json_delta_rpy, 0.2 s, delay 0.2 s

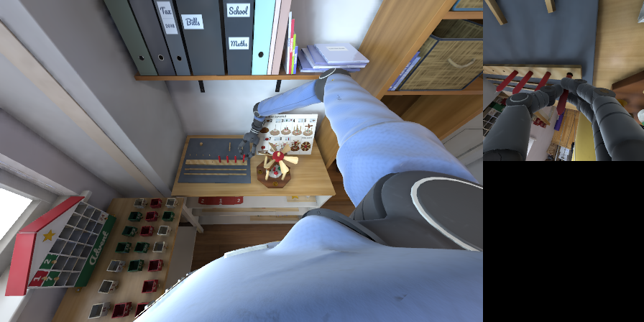R 771 -331 79, -26 50 -82, -61 -75 -26, 0, tips 0 -12 175, 15 4 175, -15 16 178. Base. Head -23 53. Camera 127 -37 975, 55 -23 -80, -39 -92 0

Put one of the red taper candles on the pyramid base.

{"arm": {"position": {"x": 1.0, "y": -35.8, "z": 5.7}, "rotation": {"roll": -1.8, "pitch": -3.0, "yaw": -1.8}}}
